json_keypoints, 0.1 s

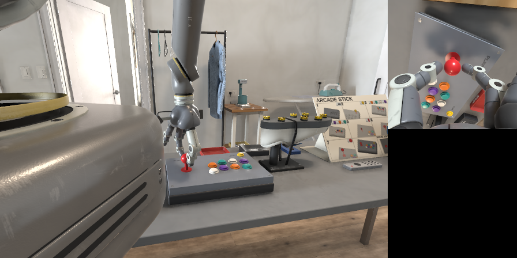R 564 80 114, 0 0 -100, 63 78 0, 38, tips 0 -32 176, 30 125 156, 0 29 178, -30 124 157. Base. Camera 10 -178 377, 89 37 -27, 38 -93 -2
{"arm": {"points": [563.6, 80.1, 233.6, 545.9, 57.5, 113.5, 582.5, 102.5, 113.6], "thumb": [0.0, -31.9, 175.7], "index": [30.3, 125.2, 156.4], "middle": [0.0, 29.4, 177.7], "ring": [-30.3, 124.3, 157.1]}, "base": [0.0, 0.0, 0.000]}

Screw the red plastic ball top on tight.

{"arm": {"points": [564.6, 80.3, 233.5, 557.6, 51.8, 113.5, 570.8, 108.3, 113.4], "thumb": [0.0, -31.2, 175.6], "index": [30.3, 124.9, 156.7], "middle": [0.0, 28.8, 177.5], "ring": [-30.3, 124.4, 157.0]}}
